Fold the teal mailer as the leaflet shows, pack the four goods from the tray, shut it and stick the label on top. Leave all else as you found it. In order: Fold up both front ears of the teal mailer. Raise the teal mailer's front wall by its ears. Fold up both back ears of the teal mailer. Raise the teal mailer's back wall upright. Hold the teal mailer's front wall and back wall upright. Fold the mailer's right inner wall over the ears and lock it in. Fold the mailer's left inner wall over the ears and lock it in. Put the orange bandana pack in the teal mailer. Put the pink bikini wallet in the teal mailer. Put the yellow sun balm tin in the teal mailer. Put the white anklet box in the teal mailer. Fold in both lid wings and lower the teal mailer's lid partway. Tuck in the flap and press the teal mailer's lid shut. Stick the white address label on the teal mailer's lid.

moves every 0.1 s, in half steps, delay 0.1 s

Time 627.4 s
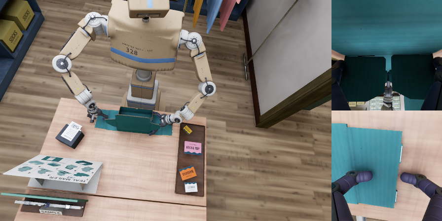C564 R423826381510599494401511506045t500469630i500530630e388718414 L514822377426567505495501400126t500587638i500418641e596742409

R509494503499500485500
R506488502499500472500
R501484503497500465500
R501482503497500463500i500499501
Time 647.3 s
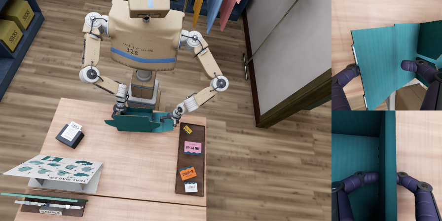C564 R456825377488585449401490506005t500481628i500502630e422728407 L541809374469595491405469505046t500531630i500468631e606722404

R501508504497500508500 L439428505486494504500i500502499
R501508504497500508500 L430434506485494508500i500503499
R501508504497500508500 L426446507487496513500
R501508504497500508500 L418454506491496520500
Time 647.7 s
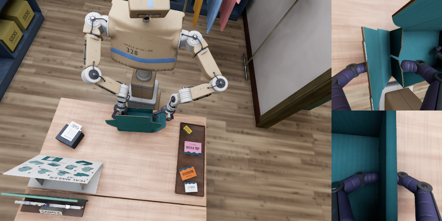C564 R456825377485585449401486506005t500481628i500503630e425729408 L527794374466591479406466505046t500531630i500469631e603718400

R501508504497500508500 L416470506493496521500
R501508504497500508500 L416482506493498521500e466516487
R499508504497500508500 L426496507492498516500
R499510504497500508500 L443506506492496510500i500502500
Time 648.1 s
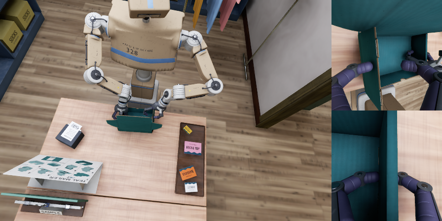C564 R456824377482584449402482506005t500481628i500503630e427730408 L509789375453584473412453505045t500531630i500470630e596720397

L488504504497498503500
L538496500502500501500
L577492498505502497500
L596492496505504497500
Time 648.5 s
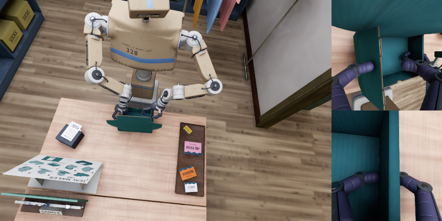C564 R456824377480583449402480505005t500481628i500503630e429730408 L511790375452583472413451504044t500531630i500471630e596722398

L603492494505504497500
L604494497506502496500
L604504497504502493500i500499500
L598512497502502494500
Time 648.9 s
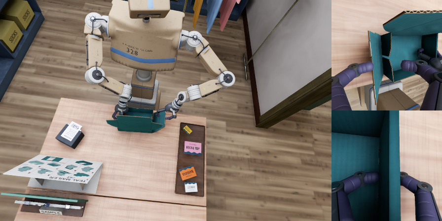C564 R456824377480583449402480506005t500481628i500503630e429730408 L534789374453585476412453504044t500531630i500471630e614717408

L582514496499500496500
L562512498499500496500
L530506499
hold
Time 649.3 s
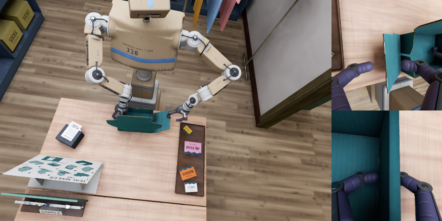C564 R456824377480583449402480506005t500481627i500503630e429730408 L550792373456586476411456505044t500531630i500470630e623714418

hold
hold
L515510507501498498500
L534524511
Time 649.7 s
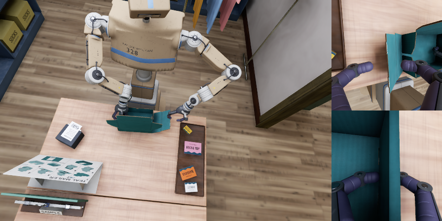C564 R456824377480583449402480506005t500481627i500503630e429730408 L551792373456587476410456505045t500531630i500470630e624714419

L548540514499496497500
L552554513499496497500
L530568510
L507576504499498502500e487530494
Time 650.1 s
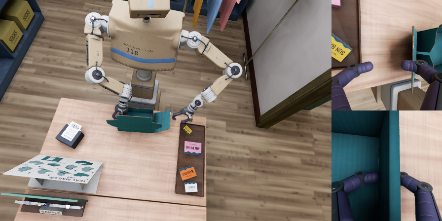C564 R456824377480583449402480506005t500481628i500503630e429730408 L561803375458587476410457503045t500531630i500470630e627716425

L495568503
L491552503499500504500
L468530502499500515500
L441508501499498527500
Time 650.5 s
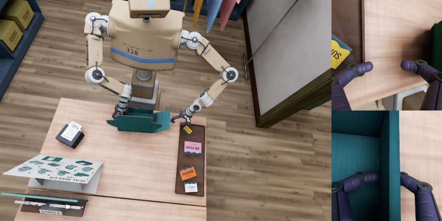C564 R456824377480583449402480506005t500481627i500503630e429730408 L559817375455586476411454502045t500531630i500470630e624722423

L423486502501498536500
L415468503501500540500
L413458502499500534500
L408456503501500523500
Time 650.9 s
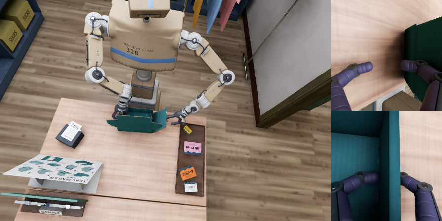C564 R456824377480583449402480506005t500481627i500503630e429730408 L542813375434571476426433501044t500531630i500470630e621728423

L408466505499500515500
L410476504
L420488505
L430498506499500496500
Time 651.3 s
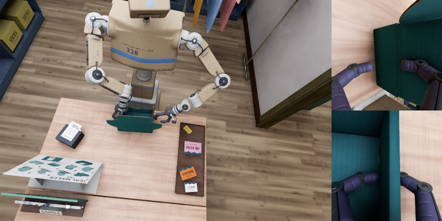C564 R456824377480583449402480506005t500481627i500503630e429730408 L523807376428565476433426501044t500531630i500470630e616732419

L445508507501500484500
L454514506501502471500t500503501
L468514506499502460500t500505502
L484512503499500453500t500504502
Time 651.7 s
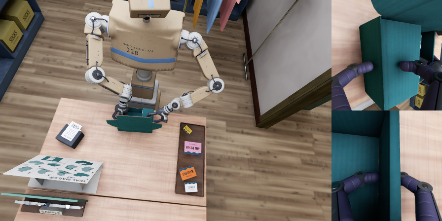C564 R456825377480583448402480506005t500481627i500503630e429730408 L512809377438575476423436501043t500530629i500470630e607736411

L493510502499500453500e421478440
L495512503497500451500t500501502
L497514501496498450500t500501502
R498508506 L500516500494498449500t500498500i500504499
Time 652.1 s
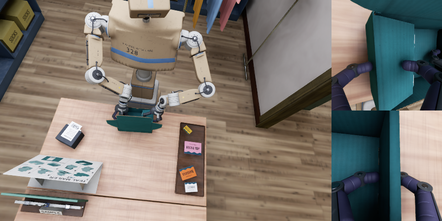C564 R456825377480583449402480506005t500481627i500503630e429730408 L511812377466591475406466502047t500533630i500469630e590732400

L502518501491498451500t500496499i500506498
L504522501488498454500i500505499e376492486
L510526501479498461500t500496499i500506499e398496497
L519530500470500469500t500497500i500505500e425514511
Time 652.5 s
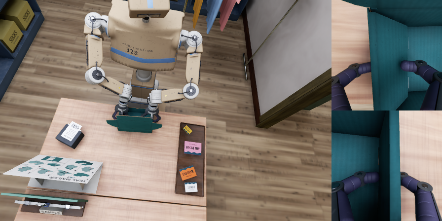C564 R456824377480583449402480506005t500481627i500503630e429730408 L512817376497594467400498503041t500530629i500473629e566731394

L523530499468502481500i500503500e458528518
L521526501472502490500t500503502i500494502
L513514500482502496500
L508506501492500497500t500502501i500494501
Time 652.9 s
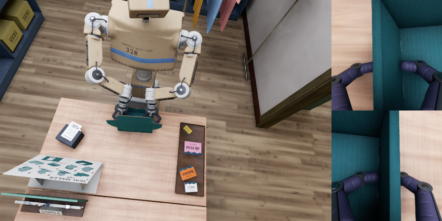C564 R456824377480583449402480506006t500481628i500503630e429730408 L516822376507585448400509503041t500531630i500474630e555735397

hold
hold
Lt500500501i500505500
L502498501503500499500
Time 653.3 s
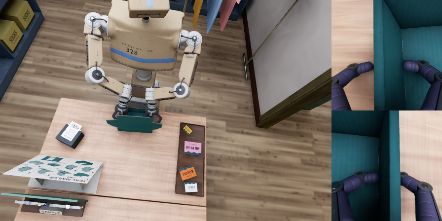C564 R456824377480583448402480506006t500481628i500503630e429730408 L516823376507584447401510502047t500534630i500470631e555736397

Li500505500
L501498503i500505500
L501498503498500499500i500505500
Li500505500
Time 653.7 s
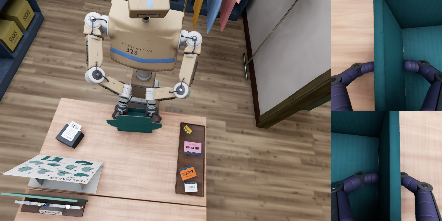C564 R456824377480583448402480506005t500481628i500503630e429730408 L516823376507585447401510502042t500535632i500476631e555736397

L501496503i500505500
Li500505500
Li500505500
Li500505500
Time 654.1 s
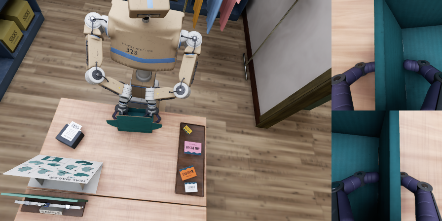C564 R456824377480583448402480506005t500481628i500503630e429730408 L517823376508584447401510502036t500535632i500482631e555736397

Li500505500
Li500505500
Li500505500
L501496503i500505500
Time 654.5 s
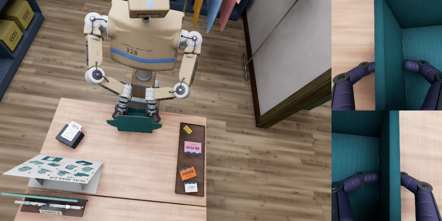C564 R456824377480583448402480506006t500481628i500503630e429730408 L517823376508584447401511502031t500535632i500488631e555736397

Li500502500
Lt500492497i500508495
Lt500485495i500516489
Lt500480492i500522483
L499496502i500521484
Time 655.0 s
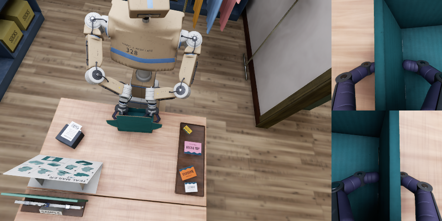C564 R456824377480583448402480506005t500481628i500503630e429730408 L517823376508584447401510502026t500533631i500491630e555736397

Lt500484492i500521485
Lt500485493i500524485
L492494504t500488495i500523486
Li500523486
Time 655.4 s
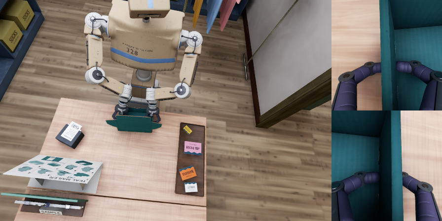C564 R456825377480583448402480506005t500482627i500504631e429730408 L518823375508584447401511502007t500520627i500497627e555736397

Lt500490496
Lt500490495i500522483
Li500522482
Lt500490494
hold
Lt500491495i500520484
L491502503499500496500t500494497i500516488
